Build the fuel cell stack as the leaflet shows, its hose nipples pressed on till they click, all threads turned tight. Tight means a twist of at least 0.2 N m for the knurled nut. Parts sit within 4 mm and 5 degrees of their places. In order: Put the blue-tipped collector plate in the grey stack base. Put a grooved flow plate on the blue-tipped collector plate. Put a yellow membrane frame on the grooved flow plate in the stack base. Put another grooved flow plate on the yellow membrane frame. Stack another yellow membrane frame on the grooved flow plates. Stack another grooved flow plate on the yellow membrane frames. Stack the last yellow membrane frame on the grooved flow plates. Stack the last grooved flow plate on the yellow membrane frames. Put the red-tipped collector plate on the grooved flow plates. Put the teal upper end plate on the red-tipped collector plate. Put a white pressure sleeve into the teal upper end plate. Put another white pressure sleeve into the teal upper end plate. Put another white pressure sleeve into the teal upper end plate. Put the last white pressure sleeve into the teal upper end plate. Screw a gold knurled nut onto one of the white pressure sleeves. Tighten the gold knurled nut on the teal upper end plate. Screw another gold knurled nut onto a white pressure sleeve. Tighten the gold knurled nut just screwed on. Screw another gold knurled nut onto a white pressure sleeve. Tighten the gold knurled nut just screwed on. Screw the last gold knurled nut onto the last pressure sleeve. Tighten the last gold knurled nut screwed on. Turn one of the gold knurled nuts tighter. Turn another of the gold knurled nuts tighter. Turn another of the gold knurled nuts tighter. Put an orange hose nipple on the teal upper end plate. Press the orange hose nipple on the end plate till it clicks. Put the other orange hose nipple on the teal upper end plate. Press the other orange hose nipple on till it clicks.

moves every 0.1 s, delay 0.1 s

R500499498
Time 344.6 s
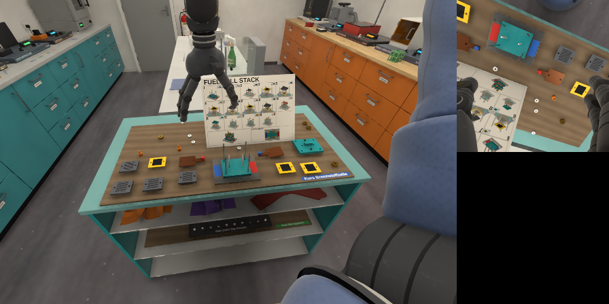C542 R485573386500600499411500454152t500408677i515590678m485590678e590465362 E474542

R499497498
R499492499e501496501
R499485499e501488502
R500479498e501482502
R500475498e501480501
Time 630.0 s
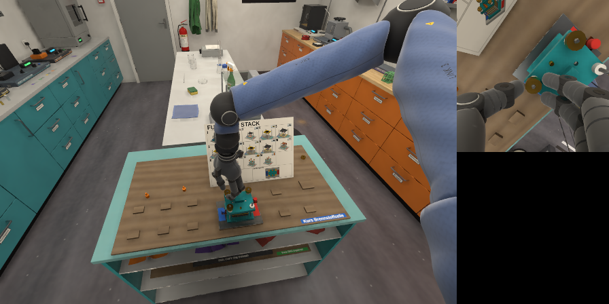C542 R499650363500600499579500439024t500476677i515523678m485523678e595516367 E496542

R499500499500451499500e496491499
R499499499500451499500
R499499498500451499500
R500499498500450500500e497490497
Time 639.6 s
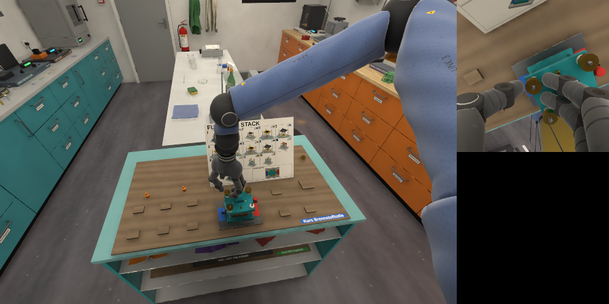C542 R499651363500600500597500476024t500476676i515522678m485522678e593511367 E496542

R499499498500451499500e496490498
R500499498500451500500
R500498498500451500500
R500499498500451499500e495489498
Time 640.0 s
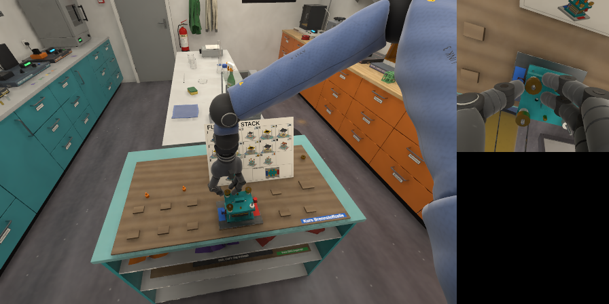C542 R499651362500600500589500546024t500476676i515522678m485522678e590506366 E496542

R499500499500451499500
R499501499500454500500
R500502499500459500500e497495499
R500504499500471500500
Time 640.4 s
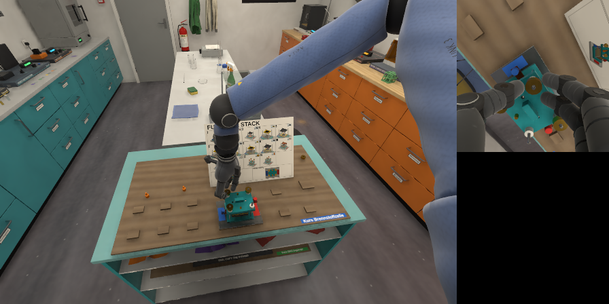C542 R499651362500600500538500593024t500476676i515522678m485522678e587502365 E496542

R499505499500483500500
R499504499500493500500
R499500499
hold
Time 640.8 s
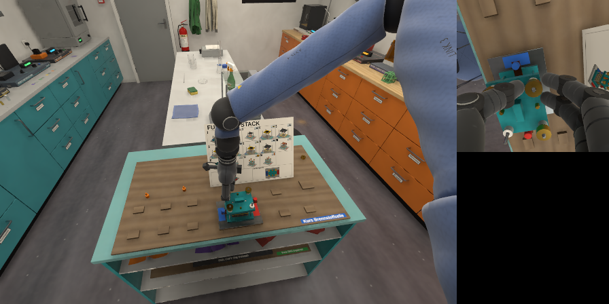C542 R500653362500600500509500600024t500476676i515522678m485522678e586501365 E496542

hold
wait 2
R499499498500501500500t500505500i500495500m500495500
R498499498500503500500
R498499498500506500500t500505500m500495500
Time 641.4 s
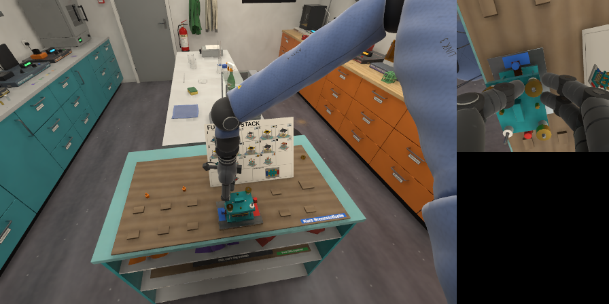C542 R500653362500600500510500600022t500477676i515521678m485522678e586501365 E496542

R498499499500511500500t500499500i500495500m500495500
R499499499500522500500i500499500m500495500
R499499499500534500500t500507497i500496498m500495498e504507501
R499499499500543500500t500514495i500492496m500491496
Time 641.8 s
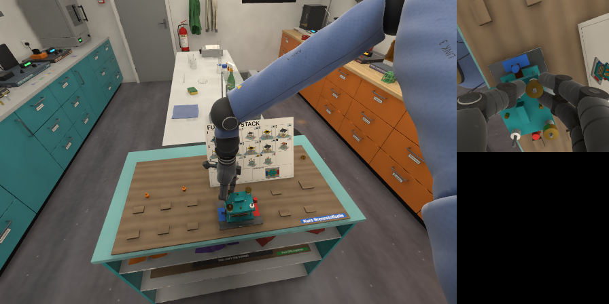C542 R499653362500600499528501596016t500478677i515517678m485517679e587503365 E496542

R498499499500548500500t500520493i500487495m500487494
R498498499500550500500t500518493m500487494
R499498500500550500500i500487495m500486494e507512502
R499498500501550500500
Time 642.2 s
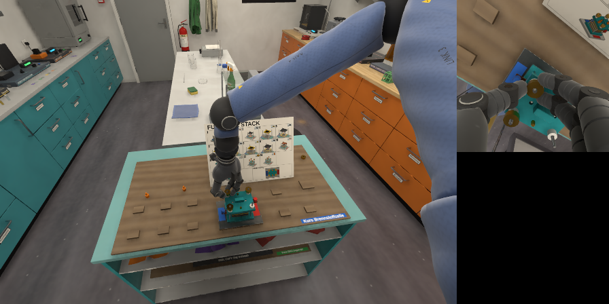C542 R499653362500600499581500558012t500482676i515516677m485516678e589507366 E496542

R499498500501550500500
R499498500500551500500e508513502
R499498500500551501500
R499498500500550501500e508511501
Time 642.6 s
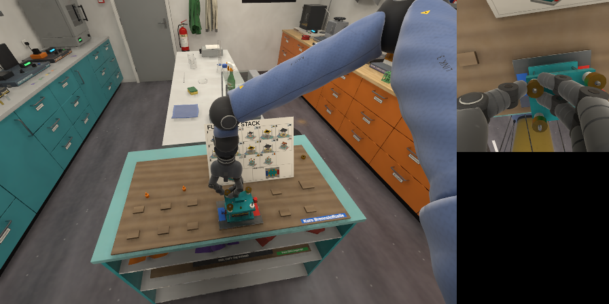C542 R499653363500600500599500488012t500482676i515516677m485516678e592512367 E496542

R500498499500550500500
R500498499500550500500
R500498499500550500500e507512501
R500498499500550500500
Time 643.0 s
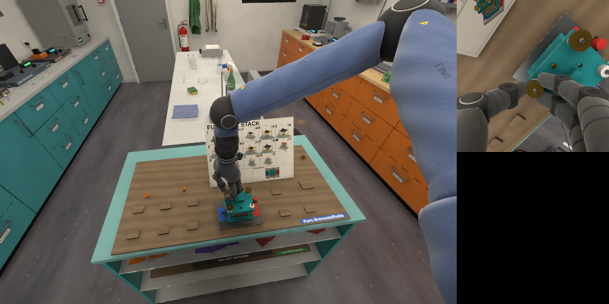C542 R499653363500600500566500425012t500482676i515516677m485516678e594517368 E496542

R500498499500551500500
R500498499500551500500e507510500
R500499499500550500500
R500498499501550500500
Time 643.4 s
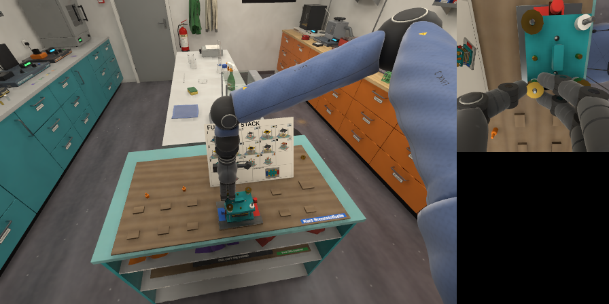C542 R499653363500600500498500400012t500482676i515516677m485516678e596521368 E496542

R500498499501551501500e507511500
R500498498500550501500
R499498498500549500500
R499498498500549500500e505509500
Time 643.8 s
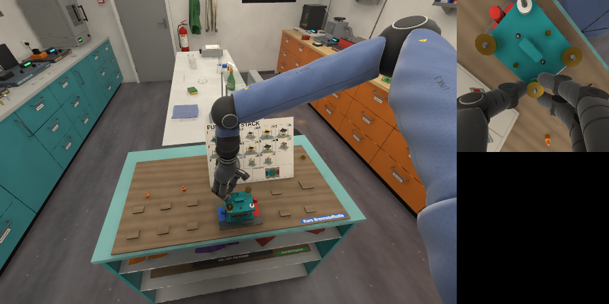C542 R500654363500600500431500427012t500482676i515516677m485516678e599526369 E496542

R499498498500549500500
R499498498500549501500
R499498498500548501500e506511500
R499498498500548500500
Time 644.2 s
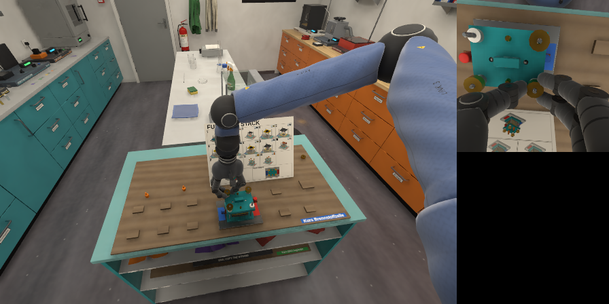C542 R500653363500600500401500490012t500482676i515516677m485516678e600529369 E496542

R499498498500548500500e503507500
R499498498501548500500
R498498499501548500500
R498498499500547501500e504508499
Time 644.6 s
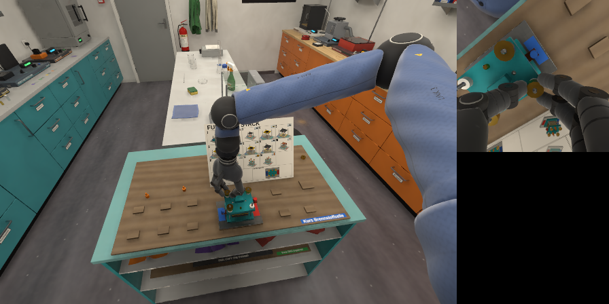C542 R500654362500600500418500557012t500482676i515516677m485516678e601533369 E496542

R499498499500533501500
R499498499500514500500
hold
hold
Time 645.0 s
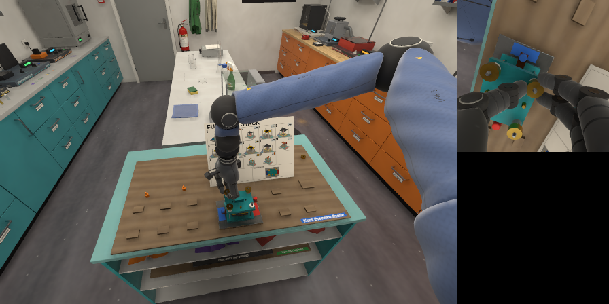C542 R499653362500600500452500588012t500482676i515516677m485516678e601535369 E496542

hold
Rt500516494i500489496m500488496
Rt500507497i500495498m500495498
Rt500499500i500501500m500501500e500491499
Rt500498500i500502500m500502500
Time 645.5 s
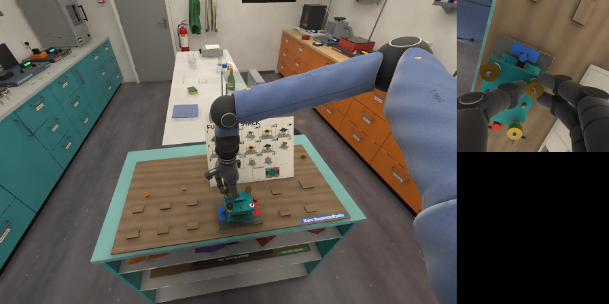C542 R499653362500600500452500588013t500481676i515516678m485517678e601534369 E496542

Rt500497500i500503500m500503500
Rt500497500i500503500m500504500
Ri500503500
Rt500499500
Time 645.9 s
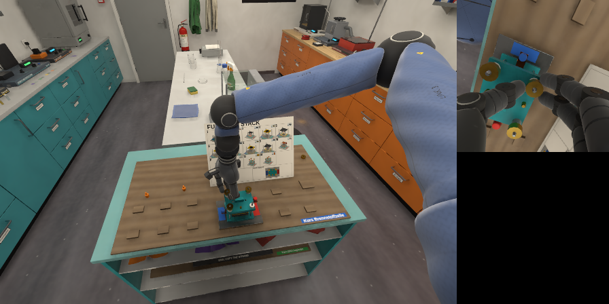C542 R500653362500600500452500588020t500477677i515519678m485520678e600532369 E496542

hold
R499498499500496500500i500501500m500501500e499490499
R499496499500489500500t500499500i500501500e498486499
R499493499500475500500i500501500m500501500e499487498
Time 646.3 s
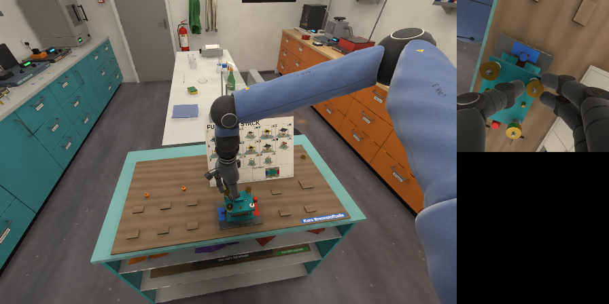C542 R500653362500600500448500586022t500477677i515521678m485522678e600531369 E496542

R500494499500460499500i500501500e501489498
R500495500500452499500e501489498
R499495500500450500500e500490498
R499497499500450500500e500491498
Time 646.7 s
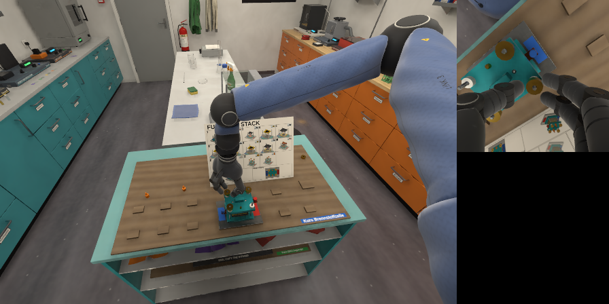C542 R500651362500600500410500543024t500476677i515522678m485522678e599525368 E496542

R499498500500450499500
R499498500501450499500
R498498500500450500500e499493499
R499499499500450500500
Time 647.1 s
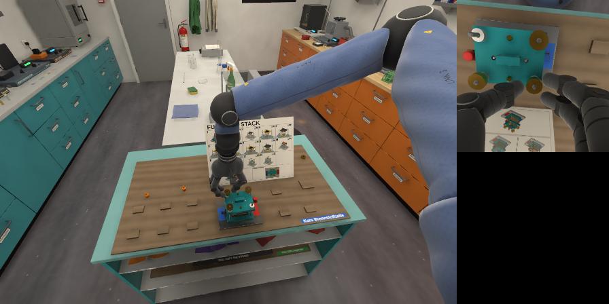C542 R500651363500600500404500472024t500476677i515522678m485522678e598521368 E496542

R499499499500451499500e497491499
R498499499500453499500
R498498500500453500500e501500499
R498499500500452500500
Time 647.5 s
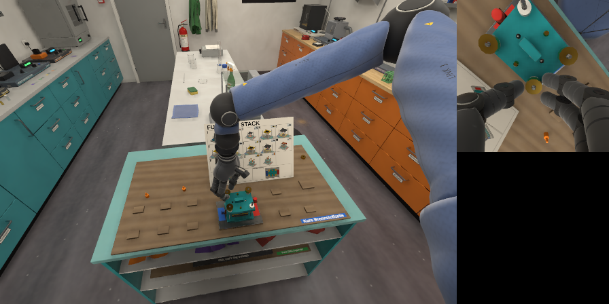C542 R499651363500600500446500416024t500476677i515522678m485522678e596517368 E496542

R499499499500450500500
R498499499501450499500
R498499498501450499500e496490499
R498499498500450500500
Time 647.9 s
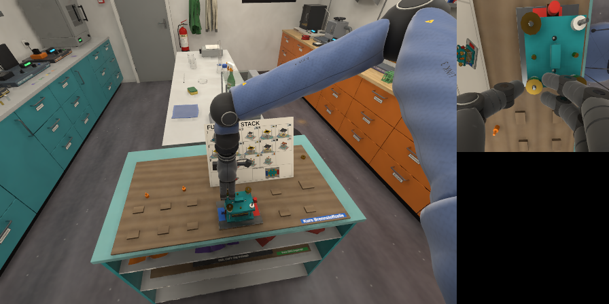C542 R499651363500600500515500401024t500476677i515522678m485522678e595516367 E496542

R499498499500450500500
R499499499500450499500e496490499
R499499498500450499500
R498500498500452499500e495490499
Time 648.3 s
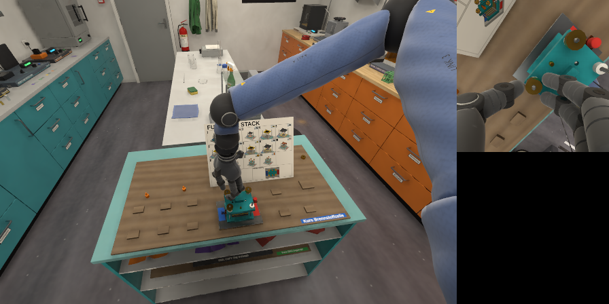C542 R499651363500600500577500437024t500476677i515522678m485522678e593511367 E496542

R498502498500456500500
R499504498500467500500
R499505499500480500500
R499504499500491500500
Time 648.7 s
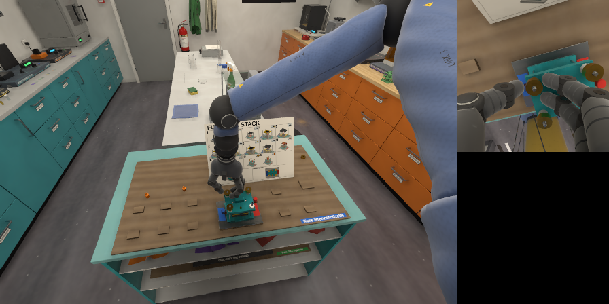C542 R499652363500600500599500488024t500476677i515522678m485522678e590508366 E496542

R499501499500497500500
hold
hold
R500499498501501500500t500505500i500496500m500495500
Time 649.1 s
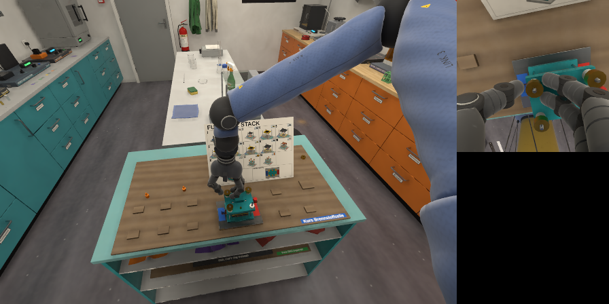C542 R499653363500600499600500493024t500476677i515522678m485522678e590509367 E496542

R500499498500503500500
R499499499500506500500t500505500i500496500m500495500e501500500
R499499500500511500500t500500499i500496500m500495500
R499499500500522500500i500496500m500495500
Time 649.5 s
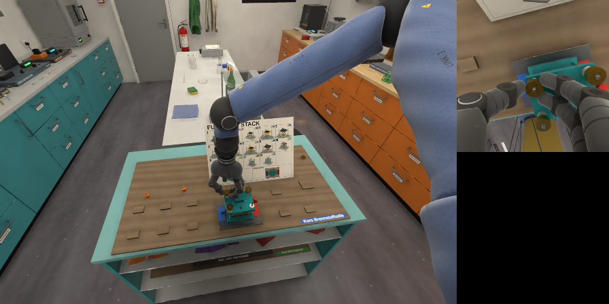C542 R499653362500600500599500486016t500479677i515519678m485517678e590509367 E496542

R500499500500534500500t500505498i500498499m500498499
R499499500500543500500t500513496i500495498m500494497e507512502
R499499500501548500500t500519493i500491496m500489495
R500499499501550500500t500519492i500489495m500486494e508511501
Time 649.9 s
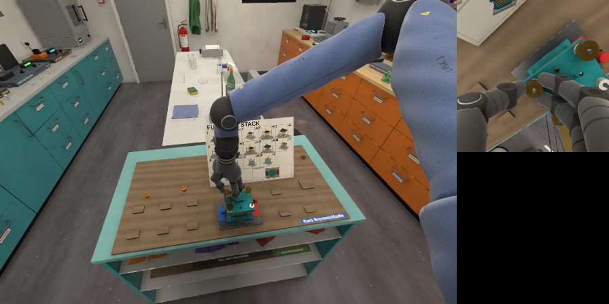C542 R499654363500600499579500439013t500481676i515516678m485516678e591512367 E496542

R500499499500550501500t500518493i500488495
R501498499500550501500e508510500
R501498499500550500500i500489496
R500499499500550500500
